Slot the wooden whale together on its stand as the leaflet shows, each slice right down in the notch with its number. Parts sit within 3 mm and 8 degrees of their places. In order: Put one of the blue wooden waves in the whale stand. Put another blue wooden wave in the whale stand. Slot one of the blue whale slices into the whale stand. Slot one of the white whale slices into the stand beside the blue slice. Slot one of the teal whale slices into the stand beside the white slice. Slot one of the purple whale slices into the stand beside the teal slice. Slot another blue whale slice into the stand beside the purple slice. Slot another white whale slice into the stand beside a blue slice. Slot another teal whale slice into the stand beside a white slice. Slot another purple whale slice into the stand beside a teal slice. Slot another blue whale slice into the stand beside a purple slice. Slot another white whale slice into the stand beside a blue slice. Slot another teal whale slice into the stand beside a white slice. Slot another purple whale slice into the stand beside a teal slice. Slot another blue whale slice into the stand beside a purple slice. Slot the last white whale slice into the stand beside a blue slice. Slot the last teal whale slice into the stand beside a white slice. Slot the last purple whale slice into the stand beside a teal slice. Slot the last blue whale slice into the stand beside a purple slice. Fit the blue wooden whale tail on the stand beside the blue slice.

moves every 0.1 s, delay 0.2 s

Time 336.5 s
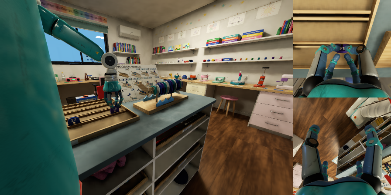C518 R587479236500600500438500578126t500427623i572500623m500572623r428500623e599430164 L454550369500600500510500599018t500516622i515500622m500485622r485500622e403456337 E552517

Lt500498499i496500498m500505498r505500498
Lt500500502i500500502m500500502r500500502
Lt500497501i498500501m500503501r502500501
Lm500503501r502500501
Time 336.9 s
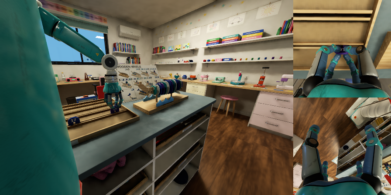C518 R587479236500600500438500578126t500427623i572500623m500572623r428500623e599430164 L454550369500600500510500599014t500515622i513500622m500487622r487500622e403457337 E552517

Lt500495500i496500500m500505500r504500500
Lt500498500i500500501m500501500r505500500
Lt500495497i493500496m500508495r507500496
Lt500489493i483500490m500517489r516500490
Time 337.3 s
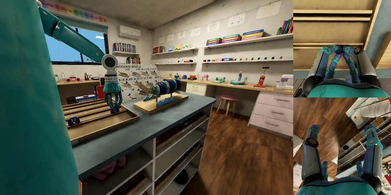C518 R587479236500600500438500578126t500427623i572500623m500572623r428500623e599430164 L455550369500600500510500599011t500512624i513500624m500488624r489500624e403457337 E552517

Lt500483489i476500483m500524483r523500483
hold
hold
L500488500
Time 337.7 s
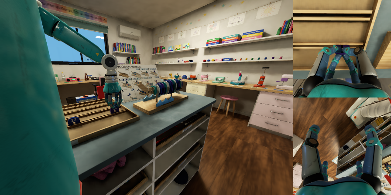C518 R587479236500600500438500578126t500427623i572500623m500572623r428500623e599430164 L454550369500600500510500599006t500510622i510500622m500491622r491500622e403457337 E552517

L501475501500499500500
L506462503500494501500
L512455507500487501500
L519452512500478500500
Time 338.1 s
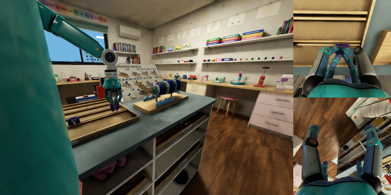C518 R587479236500600500438500578126t500427623i572500623m500572623r428500623e599430164 L456541370500600500506500600006t500510622i510500622m500491622r491500622e402453335 E552517

L524452515500470500500
L528453516499466500500
L529454518499465500500
L531457519500465500500e525525523
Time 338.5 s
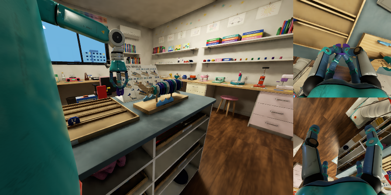C518 R587479236500600500438500578126t500427623i572500623m500572623r428500623e599430164 L466520376500600500467500594006t500510622i510500622m500491622r491500622e405456338 E552517

L534462521500465500500e536523525
L539473524500465500500
L544486527500465500500
L547496528500466500500
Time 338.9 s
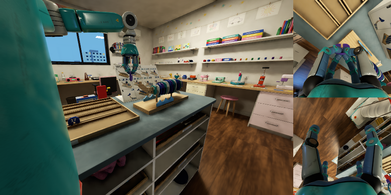C518 R587479236500600500438500578126t500427623i572500623m500572623r428500623e599430164 L481505385500600500424501565006t500510622i510500622m500491622r491500622e420466349 E552517

L547503527500466500500
L537514522501469500500
L525524515501473500500
L512526508501483500500
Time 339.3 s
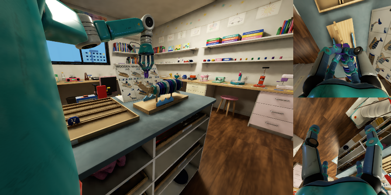C518 R587479236500600500438500578126t500427623i572500623m500572623r428500623e598430164 L499506396500600499402500521006t500510622i510500622m500491622r491500622e443472355 E552517

L504521503500492500500
L500512500
Lm501522486
hold
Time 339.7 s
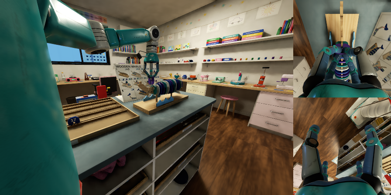C518 R587479236500600500438500578126t500427623i572500623m500572623r428500623e598430164 L503516399500600499400500505006t500510622i510500622m500491622r491500622e447476355 E552517

hold
hold
hold
hold
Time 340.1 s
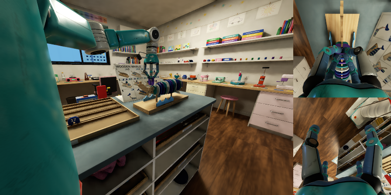C518 R587479236500600500438500578126t500427623i572500623m500572623r428500623e598430164 L503516399500600499400500505006t500510622i510500622m500491622r491500622e447476355 E552517

hold
hold
L499501499502500500500
L499504498
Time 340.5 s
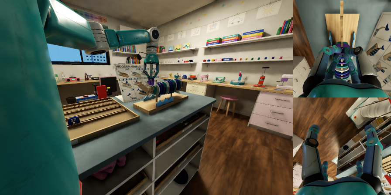C518 R587479236500600500438500578126t500427623i572500623m500572623r428500623e598430164 L503516399500600499400500505006t500510622i510500622m500491622r491500622e447476355 E552517

L499508499501501499500
L499510499
L499511499
L500510499
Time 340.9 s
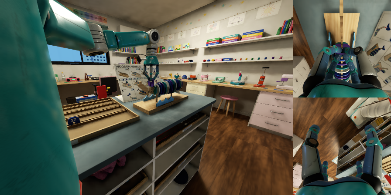C518 R587479236500600500438500578126t500427623i572500623m500572623r428500623e598430164 L503520398501600501400501506006t500510622i510500622m500491622r491500622e445478355 E552517

hold
L499501500i477500484m501522486
Lm501522486
Lm501522485
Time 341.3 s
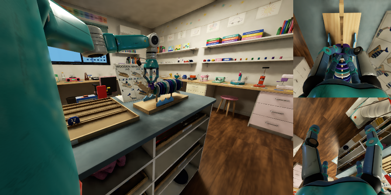C518 R587479236500600500438500578126t500427623i572500623m500572623r428500623e598430164 L503523398501600501400501506006t500510622i510500622m500491622r491500622e445479355 E552517

Lm501522485
Lm501522485
Lm501522485
Lm501522485
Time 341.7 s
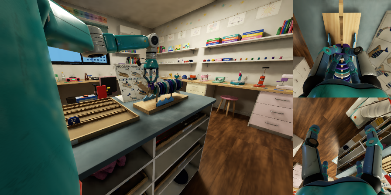C518 R587479236500600500438500578126t500427623i572500623m500572623r428500623e598430164 L503523398501600501400501506006t500510622i510500622m500491622r491500622e445479355 E552517

Lm501522485
Lm501522485
Lm502522485
Lm502522485
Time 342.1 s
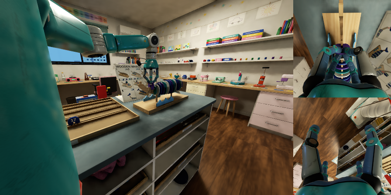C518 R587479236500600500438500578126t500427623i572500623m500572623r428500623e598430164 L503523398501600501400501506006t500510622i510500622m500491622r491500622e445479355 E552517

Lm502522485
Lm502522485
L500500499m502522485
L500502499m502522486
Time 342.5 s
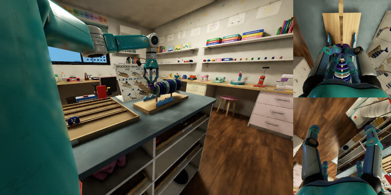C518 R587479236500600500438500578126t500427623i572500623m500572623r428500623e598430164 L503523398501600501400501506006t500510622i510500622m500491622r491500622e445479355 E552517

L500504499m502522486
L499506500m502522485
L499509500501500501500m502522485
L499511499m502522485
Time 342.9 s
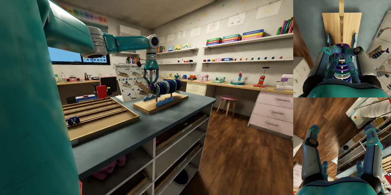C518 R587479236500600500438500578126t500427623i572500623m500572623r428500623e598430164 L503525398501600501400501506006t500510622i510500622m500491622r491500622e445480355 E552517

L499507499m502522485
Lm502522485
Lm502521486
Lm502521486
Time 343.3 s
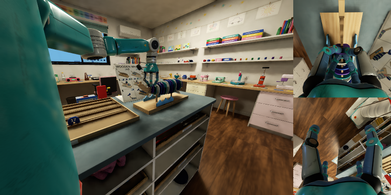C518 R587479236500600500438500578126t500427623i572500623m500572623r428500623e598430164 L503528398500600502400500506006t500510622i510500622m500491622r491500622e444481355 E552517

L499499500500500500500m502521486
Lm502521486
Lm502521486
Lm502521486
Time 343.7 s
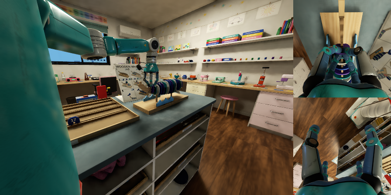C518 R587479236500600500438500578126t500427623i572500623m500572623r428500623e598430164 L503528398500600502400500506006t500510622i510500622m500491622r491500622e444481355 E552517

Lt500488493i480500487m502519488r519500488
Lt500495497i491500495m501508495r508500495
Lt500501500i501500500m500499500r499500500
L500500500t500502500i502500500m500498500r498500500
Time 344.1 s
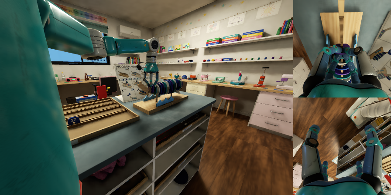C518 R587479236500600500438500578126t500427623i572500623m500572623r428500623e598430164 L503528398500600502400500506006t500511622i511500622m500491622r491500622e444481355 E552517

Lt500503500i503500500m500497500r497500500
Lt500503500i503500500m500496501r497500500
Lt500506500i506500500m500491501r493500500
Li506500501m500489502r494500501
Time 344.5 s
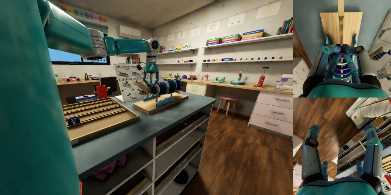C518 R587479236500600500438500578126t500427623i572500623m500572623r428500623e598430164 L503528399500600502400500506012t500514622i514500622m500489621r487500622e445481355 E552517

hold
Li502500500m500495501r497500501
Lm500496501r496500501
hold
